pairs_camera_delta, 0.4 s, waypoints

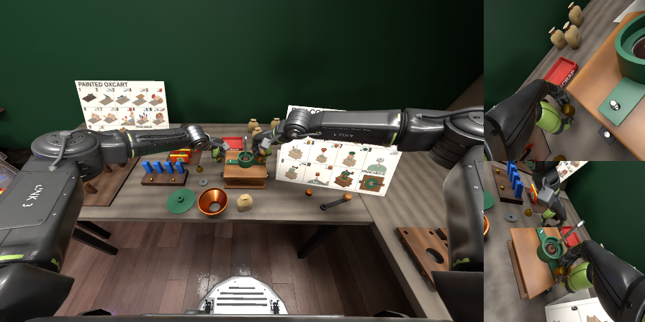R 74 -16 622, 1 68 73, -63 -56 53, 16, tips 16 31 124, 23 62 125, 6 62 126, -10 42 56, -22 42 51. L -107 -14 748, 0 68 73, -34 68 -64, 29, tips 15 -25 124, 24 -69 125, 7 -69 125, -10 -40 66, -21 -39 60. Base. Head 0 47. Camera 559, 0 -68 -73

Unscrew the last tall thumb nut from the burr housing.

R: position x=+0 y=+1 z=+2 rotation rx=-0.1 ry=+6.1 rz=+6.8 grip=-13 thumb thumb_x=+0 thumb_y=+0 thumb_z=+0 index index_x=+0 index_y=+0 index_z=+0 middle middle_x=+0 middle_y=+0 middle_z=+0 ring ring_x=+0 ring_y=+0 ring_z=+0 little little_x=+0 little_y=+0 little_z=+0 | L: position x=+0 y=+0 z=+0 grip=-1 thumb thumb_x=+0 thumb_y=-1 thumb_z=+0 index index_x=+0 index_y=+0 index_z=+0 middle middle_x=+0 middle_y=+2 middle_z=+0 ring ring_x=+0 ring_y=+0 ring_z=+0 little little_x=+0 little_y=+0 little_z=+0 | base forward=+0 left=+0 turn_left=+0.0 | head pan=-0.3 tilt=-0.1
